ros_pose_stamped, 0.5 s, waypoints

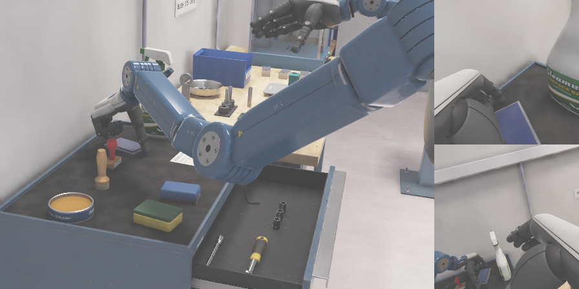R 829 -7 1301, -3 81 -58, 97 17 19, 136, tips 21 -15 175, 30 148 177, 6 149 178, -18 150 173, -40 147 146. L 995 373 986, 13 -22 -97, -90 -45 -2, 87, tips 21 7 177, 21 -141 178, 9 -62 105, -14 -57 93, -30 -55 85. Camera -553 1012 1631, 79 -49 -36, -50 -86 5
right_pose: {position: {x: 0.8293, y: -0.0071, z: 1.3009}, orientation: {x: -0.537, y: -0.709, z: -0.355, w: 0.288}}
right_gripper: {position: 0.1363}
right_thumb: {thumb_x: 0.0212, thumb_y: -0.0155, thumb_z: 0.1753}
right_index: {index_x: 0.0299, index_y: 0.1485, index_z: 0.1770}
right_middle: {middle_x: 0.0056, middle_y: 0.1492, middle_z: 0.1779}
right_ring: {ring_x: -0.0178, ring_y: 0.1497, ring_z: 0.1727}
right_little: {little_x: -0.0399, little_y: 0.1470, little_z: 0.1459}
left_pose: {position: {x: 0.9949, y: 0.3730, z: 0.9865}, orientation: {x: 0.843, y: -0.523, z: 0.114, w: 0.061}}
left_gripper: {position: 0.0866}
left_thumb: {thumb_x: 0.0211, thumb_y: 0.0066, thumb_z: 0.1775}
left_index: {index_x: 0.0212, index_y: -0.1408, index_z: 0.1778}
left_middle: {middle_x: 0.0088, middle_y: -0.0617, middle_z: 0.1050}
left_ring: {ring_x: -0.0140, ring_y: -0.0573, ring_z: 0.0934}
left_little: {little_x: -0.0302, little_y: -0.0551, little_z: 0.0846}

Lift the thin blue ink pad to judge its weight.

right_pose: {position: {x: 0.8290, y: -0.0075, z: 1.3012}, orientation: {x: -0.536, y: -0.709, z: -0.356, w: 0.287}}
left_pose: {position: {x: 0.9963, y: 0.3715, z: 1.0099}, orientation: {x: 0.852, y: -0.523, z: 0.008, w: -0.006}}
left_gripper: {position: 0.0877}
left_thumb: {thumb_x: 0.0214, thumb_y: 0.0078, thumb_z: 0.1771}
left_index: {index_x: 0.0213, index_y: -0.1407, index_z: 0.1779}
left_middle: {middle_x: 0.0088, middle_y: -0.0617, middle_z: 0.1052}
left_ring: {ring_x: -0.0141, ring_y: -0.0576, ring_z: 0.0931}
left_little: {little_x: -0.0306, little_y: -0.0559, little_z: 0.0839}
